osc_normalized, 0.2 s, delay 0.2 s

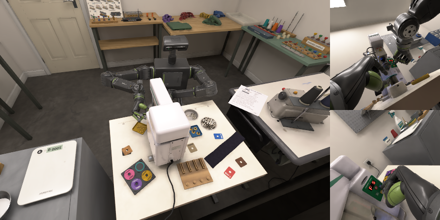R 614 -212 899, 75 64 -18, 65 -76 0, 0, tips 21 44 80, 18 46 124, 6 44 74, -10 40 66, -22 39 60. L 469 -129 822, 91 -35 -22, -20 8 -98, 4, tips 15 -33 124, 16 -61 126, 6 -44 74, -10 -40 66, -22 -39 60. Base. Camera 1119 -193 1515, -67 10 -73, 10 99 4

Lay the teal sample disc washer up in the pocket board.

[0.000, 0.000, 0.000, 0.000, 0.000, 0.000, 1.00, 0.000, 0.000, 0.000, 0.000, 0.000, 0.000, 0.000, 0.000, 0.000, 0.000, 0.000, 0.000, 0.000, 0.000, 0.000, 0.000, 0.000, 0.000, 0.000, 0.000, 0.000, 0.91, 0.000, 0.000, 0.000, 0.000, 0.000, 0.000, 0.000, 0.000, 0.000, 0.000, 0.000, 0.000, 0.000, 0.000, 0.000, 0.000, 0.000, -0.001]
